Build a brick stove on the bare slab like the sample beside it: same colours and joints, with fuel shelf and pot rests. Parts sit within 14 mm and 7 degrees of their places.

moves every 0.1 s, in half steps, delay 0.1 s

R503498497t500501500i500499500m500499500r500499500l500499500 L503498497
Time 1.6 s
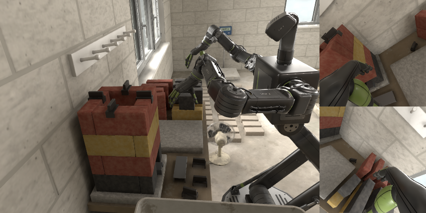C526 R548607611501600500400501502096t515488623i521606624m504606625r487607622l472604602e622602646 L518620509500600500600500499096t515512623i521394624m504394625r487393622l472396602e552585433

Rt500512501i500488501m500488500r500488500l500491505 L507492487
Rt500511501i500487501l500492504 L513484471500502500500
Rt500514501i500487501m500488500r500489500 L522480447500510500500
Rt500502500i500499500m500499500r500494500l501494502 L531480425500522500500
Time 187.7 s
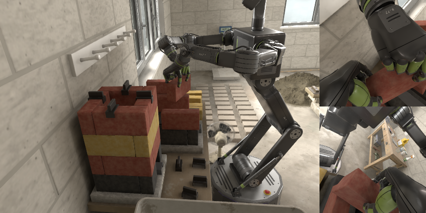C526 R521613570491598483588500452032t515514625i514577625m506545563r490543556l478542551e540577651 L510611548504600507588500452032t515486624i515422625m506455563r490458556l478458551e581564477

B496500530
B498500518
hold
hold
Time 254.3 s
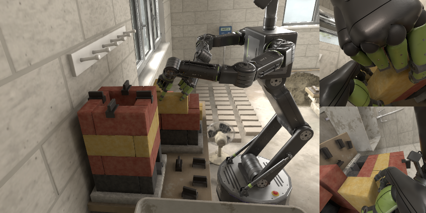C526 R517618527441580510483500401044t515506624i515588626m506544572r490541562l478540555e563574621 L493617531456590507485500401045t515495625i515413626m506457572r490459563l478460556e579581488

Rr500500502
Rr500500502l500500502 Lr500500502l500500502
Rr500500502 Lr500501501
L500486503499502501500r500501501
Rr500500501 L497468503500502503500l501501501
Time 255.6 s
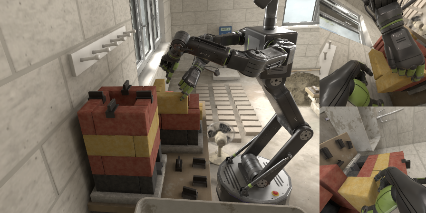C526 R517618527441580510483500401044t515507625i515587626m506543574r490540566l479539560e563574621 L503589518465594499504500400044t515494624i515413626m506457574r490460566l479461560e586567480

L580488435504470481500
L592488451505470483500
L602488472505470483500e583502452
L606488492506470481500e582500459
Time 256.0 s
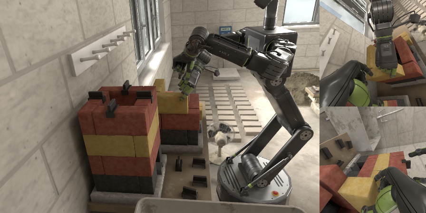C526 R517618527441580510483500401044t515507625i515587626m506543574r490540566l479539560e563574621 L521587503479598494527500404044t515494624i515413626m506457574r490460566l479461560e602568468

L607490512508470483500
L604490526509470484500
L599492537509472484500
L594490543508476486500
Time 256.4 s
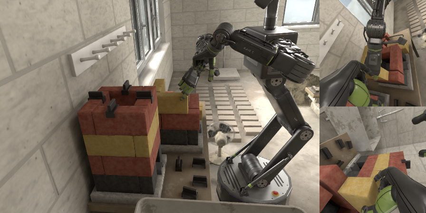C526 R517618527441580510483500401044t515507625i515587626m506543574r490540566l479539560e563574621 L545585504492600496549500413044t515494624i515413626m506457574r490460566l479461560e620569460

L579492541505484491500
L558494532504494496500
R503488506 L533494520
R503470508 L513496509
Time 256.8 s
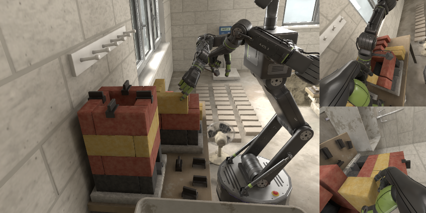C526 R517618528441580510483500401044t515507625i515587626m506543574r490540566l479539560e563574621 L562585512499600499560500420044t515494624i515413626m506457574r490460566l479461560e631570458

R509462522
R521464545
R536472569499498499500
R546482589498498496500
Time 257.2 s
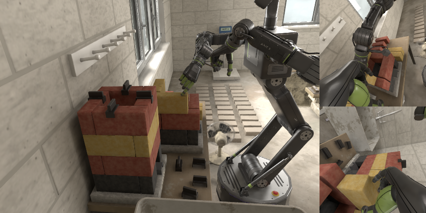C526 R519612532441580510483500401044t515507625i515587626m506543574r490540566l479539560e561571627 L563584513499600500559500420044t515494624i515413626m506457574r490460566l479461560e632570458

R549492600500500492500e491490595
R550498601498502487500e498490593
R550508599499502486500
R549518597499500486500
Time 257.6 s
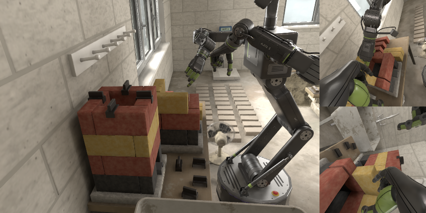C526 R530610552445583508483499401044t515507625i515587626m506543574r490540566l479539560e559569648 L563584513499600500559500419044t515494624i515413626m506457574r490460566l479461560e632571458

R547528596498500487500
R547538593498500487500
R546546592499500486500
R544554588499502486500
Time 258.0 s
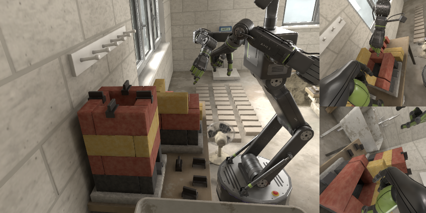C526 R540616572453588507484499401044t515507625i515587626m506543574r490540566l479539560e562573669 L563584513499600500559501419044t515494624i515413626m506457574r490460566l479461560e632571458

R541560582499502486500e537528578
R538564579498500487500
R537566575498500487500
R538572574498500487500
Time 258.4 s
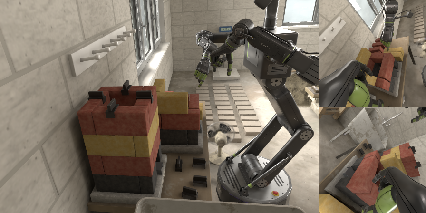C526 R549627589461592506483499402044t515507625i515587626m506543574r490540566l479539560e571581688 L563584513499600500559500419044t515494624i515413626m506457574r490460566l479461560e632571458

R534576570498500487500
R532578565500500489500
R529584557500500492500
R521588545500500494500
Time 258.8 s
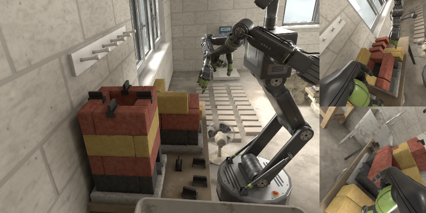C526 R558646606471596505483499401044t515507625i515587626m506543574r490540566l479539560e583589702 L563584513499600500559500419044t515494624i515413626m506457574r490460566l479461560e632571458

R514580529e524528512
R508558515
R503534506
R501514501
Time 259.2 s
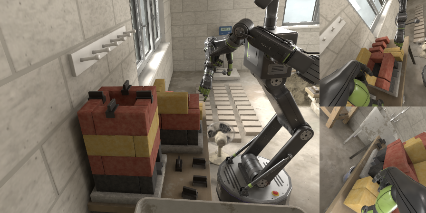C526 R561663613474596504483500401044t515507625i515587626m506543574r490540566l479539560e590595706 L563584513499600500559500419044t515494624i515413626m506457574r490460566l479461560e632571458

hold
hold
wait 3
R500498503 L502498504
hold
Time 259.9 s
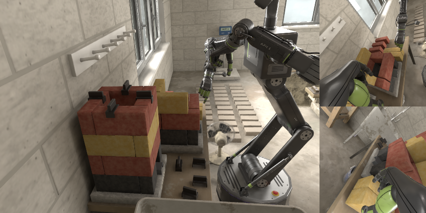C526 R561665613474596504483500401044t515507625i515587626m506543574r490540566l479539560e590596706 L563584513499600500559500419044t515494624i515413626m506457574r490460566l479461560e632571458

hold
L503498503
hold
R501500501499502499500
R500514500
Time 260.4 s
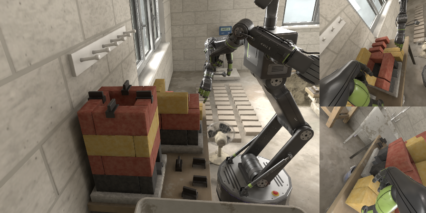C526 R561665613474596504483500401044t515507625i515587626m506543574r490540566l479539560e590596706 L563584513499600500559500419044t515494624i515413626m506457574r490460566l479461560e632571458

R499528499
R499538499
R500542500
R501540501
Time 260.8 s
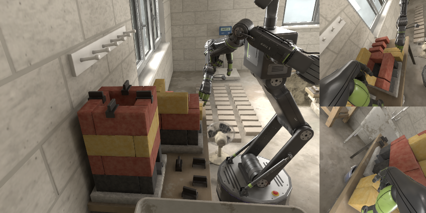C526 R560672613474597504482500402044t515507625i515587626m506543574r490540566l479539560e590599704 L563584513499600500559500419044t515494624i515413626m506457574r490460566l479461560e632571458

R500532500
R493518502
R487504505499500499500
R485498505
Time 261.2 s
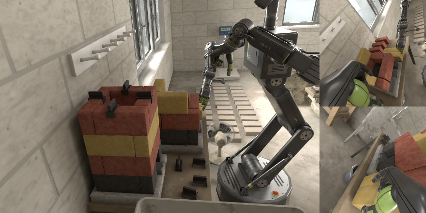C526 R560678612475597504483499402044t515507625i516587626m506543574r490540566l479539560e590603703 L563584513499600500559500419044t515494624i515413626m506457574r490460566l479461560e632571458

R479498508
R475498507 L500498503
R471500508
R468500508i496501499
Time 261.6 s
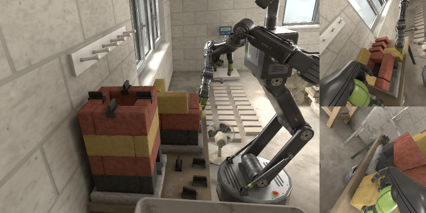C526 R558678613476597503484499401043t515507625i519586626m506543574r490540566l479539560e589601702 L564584513499600500559501419044t515494624i515413626m506457574r490460566l479461560e632571458

R466500510i495502499
R475500509i493502499
R485500508
Ri492500500
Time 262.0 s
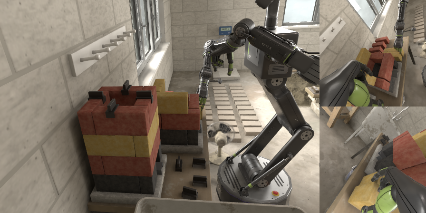C526 R555678613476597503484499401044t515506625i518587625m506543574r490540566l479539560e588600702 L564584513499600500559501419044t515494624i515413626m506457574r490460566l479461560e632571458

Ri493500500
hold
Ri494501499
hold
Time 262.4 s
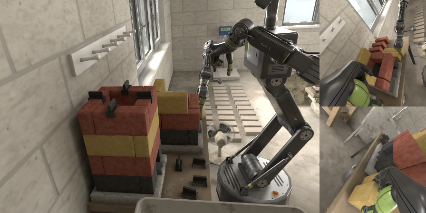C526 R555678613476597503484499401043t515506625i514586626m506543574r490540566l479539560e588600702 L563584513499600500559500419044t515494624i515413626m506457574r490460566l479461560e632571458

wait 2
Ri497502499
Ri498502499
hold
Rt500504500i501495500
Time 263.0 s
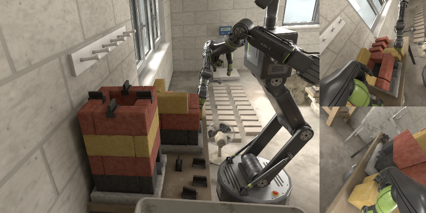C526 R555678613476597504483500401043t515506625i513586625m506543574r490540566l479539560e588600702 L563584513499600500559500419044t515494624i515413626m506457574r490460566l479461560e632571458

Ri501494501
hold
Rt499503500i500495500
Rt500503500
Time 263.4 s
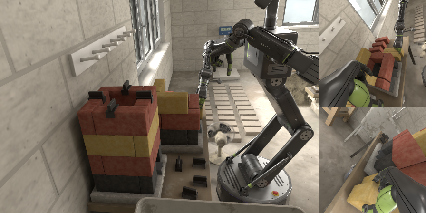C526 R554678613475597503483499401039t515510625i515584626m506543574r490540566l479539560e588600702 L563584513499600500559500419044t515494624i515413626m506457574r490460566l479461560e632571458

Rt500503500i500496500
Rt500503500i500495500
Rt500503500
Rt500498500i500499500
Rt500508499i500492499l500500499
Rt501520497i501481497m500500497r500500497l500500498
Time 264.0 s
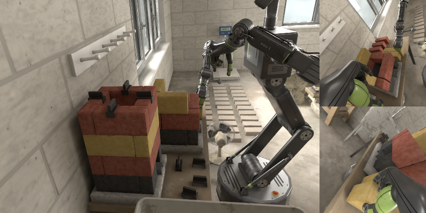C526 R554678613475597504482499402034t515512625i516580626m506543574r490540566l479539560e588600702 L563584513499600500559500419044t515494624i515413626m506457574r490460566l479461560e632571458

Rt502530494i503470493l501500497
R501496501t502529494m500500497
R501492501t502531493i503469492m500500497r500500497l501501497
R503488503m500500497
R502488507500496500500m500500497r500500497l500500498
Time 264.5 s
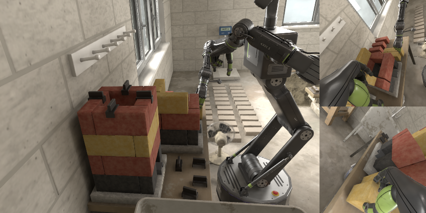C526 R554678614475597504482499402031t515515625i516578626m506544570r490540562l479539556e588600702 L563584513499600500559500419044t515494624i515413626m506457574r490460566l479461560e632571458

R502486513499490501500t502531492m500500497r500500497l500500498
R502486521500486503500
R505484527501484501500m500500497r499501497l500501498
R504486528500484500500e489452503
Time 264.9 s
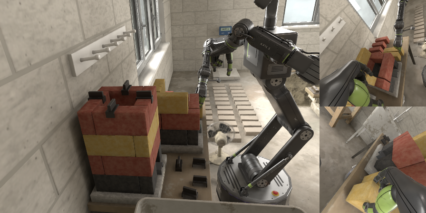C526 R554677616475597503489500401031t516515625i516578625m506544567r491540559l479540554e588597704 L563584513499600500559500419044t515494624i515413626m506457574r490460566l479461560e632571458

R505490527499482499500e484448499
R504492528500482500500m500501498r500501499l500501499e484450496
R504492531500482500500e489452498
R504492531499482501500e497464503
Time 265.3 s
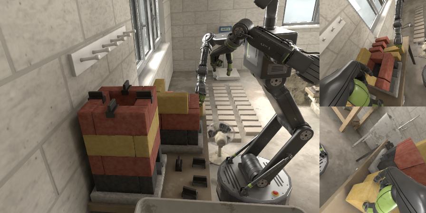C526 R555677622475597499502500400031t516515625i515579626m506544564r490541557l479541552e586586705 L563584513499600500559500419044t515494624i515413626m506457574r490460566l479461560e632571458

R502492530500484503500r500501499l500501499e513490512
R502492530501482501500e528518520
R503490532500482500500e532522521
R505494532500482500500e529518519
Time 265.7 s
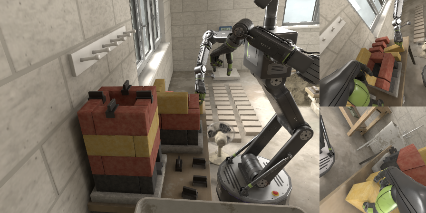C526 R555676629475597496515500401032t516515625i515579626m506545563r490542556l478542551e588584707 L563584513499600500559500419044t515494624i515413626m506457574r490460566l479461560e632570458

R504492531500482500500e523514513
R507492531500482500500e517506511
R508490532499482501500
R507488534500482500500
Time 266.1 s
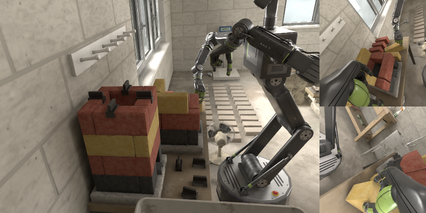C526 R555677636476597492528499404032t515515625i515579626m506545563r490542556l478542551e594587711 L563584514500600500559500419044t515494624i515413626m506457574r490460566l479461560e632570458

R507490534500482500500
R507492534500482500500
R508490535500482500500
R508490535500482500500
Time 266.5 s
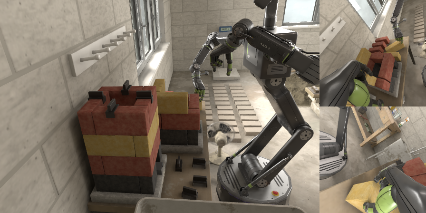C526 R555676642477597489541499409032t515515625i515579626m506545563r490542556l478542551e597588713 L563584514499600500559500419044t515494624i515413626m506457574r490460566l479461560e632571458

R508492535501482499500
R507492534503482500500
R508492532501484501500
R508496527500488500500
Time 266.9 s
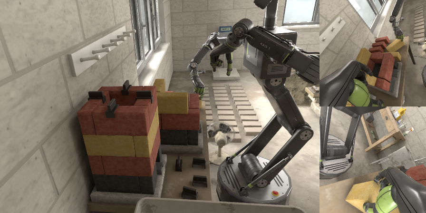C526 R555676649478597486553499415032t515515625i515579626m506545563r490542556l478542551e599588714 L563584514499600500559500419044t515494624i515413626m506457574r490460566l479461560e632571458

R508498518501492499500
R507496510
hold
hold
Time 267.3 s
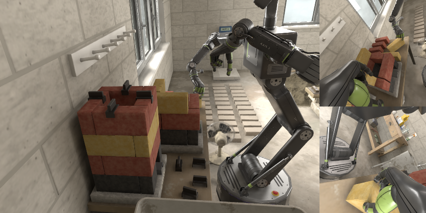C526 R556677653480597484558499419032t515515625i515579626m506545563r490542556l478542551e599588714 L563584514499600500559500419044t515494624i515413626m506457574r490460566l479461560e632571458

hold
L498508517t500499500i500501500
L493520537t500494500i500505500m500500499r500500499l500500499
Rt500531492r500501500 L487534561499500501500t500498500i500502500m500500501r499500500l500500499
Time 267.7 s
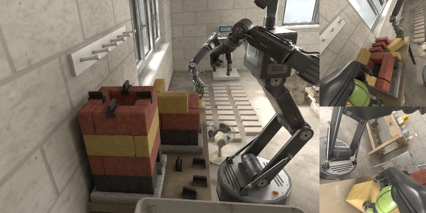C526 R557677654480597485558499419032t516515625i515578626m506545563r490542556l478542551e599588714 L563585515499600500559500419043t515494624i515413626m506457574r490460566l479461560e631571458

L483544577497500503500t500493500i500506500m500500499r500500499l500500499e456496509
R499492499499500501500 L482550587499500504500t500502500i500498500m500500501r500500501l500500501e447494513
L481550588497500506500e437496518
L482552590497500506500e429498524
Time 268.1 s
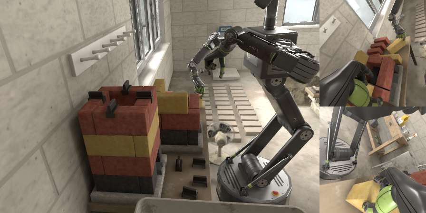C526 R557677654480597485559499419032t516515625i516579626m506545563r490543556l478542551e599588714 L559594531498600498559500420036t515488624i515418626m506457574r490460565l479461559e622570460

R497494497 L481552588497502506500e423500530
L481552588496502507500e417500540
L481552588496500507500
L482552590497500506500
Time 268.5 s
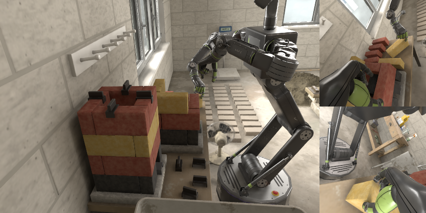C526 R557677654480597484559499419032t516515625i516579626m506545563r490543556l478542551e599588714 L554606551494600495559499419041t515492624i515415626m506457574r490460566l478461560e604569467

L483552588497500506500
Rt499530492i503468491 L482552587499502507500
L480550586497502509500
L479552587496500507500
